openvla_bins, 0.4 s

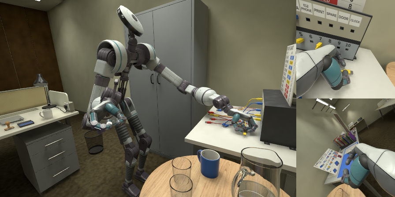R -111 99 500, 68 45 -58, -71 21 -67, 6, tips 24 39 133, 26 77 136, 9 54 93. L 590 208 885, -15 87 -47, -95 -1 30, 6, tips 25 -39 133, 27 -77 135, 8 -55 93. Base. Camera 1251, -7 -97 -24

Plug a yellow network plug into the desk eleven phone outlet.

128 128 128 128 128 128 14 128 128 128 128 128 128 128 128 128 127 137 126 128 129 128 14 128 128 128 128 128 128 128 128 128 128 128 128
